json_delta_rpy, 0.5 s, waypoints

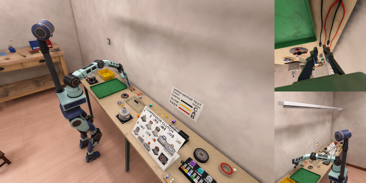R 696 20 62, 8 -70 -71, 99 12 -1, 24. Base. Camera -159 -1184 1048, 52 62 -59, 79 -62 5

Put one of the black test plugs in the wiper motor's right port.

{"arm": {"position": {"x": 3.5, "y": -40.9, "z": -36.0}, "rotation": {"roll": 0.3, "pitch": -0.3, "yaw": -0.1}}, "base": {"forward": -0.1, "left": -0.2, "turn_left": 0.0}}
